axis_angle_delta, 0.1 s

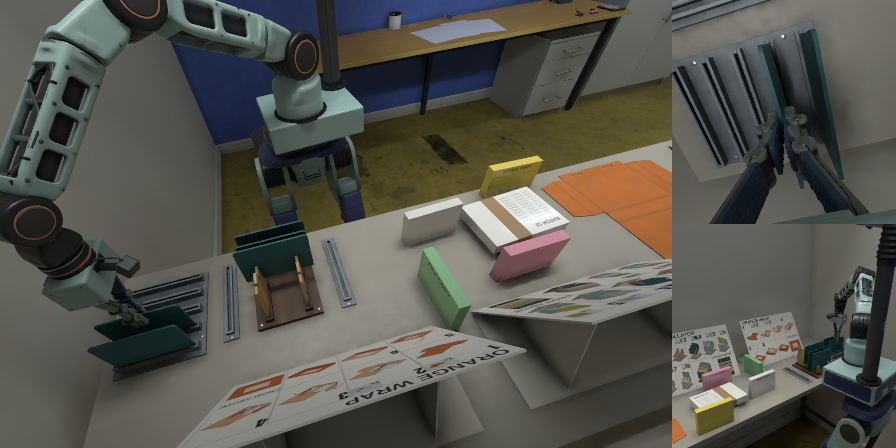R 440 -471 110, 0 0 -100, 100 -8 0, 3. Base. Camera 842 -151 638, -66 17 -73, 34 94 -8

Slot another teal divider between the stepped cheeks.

position: 0.0 0.0 1.1; gripper: 0.0
base: 0.0 0.0 0.0
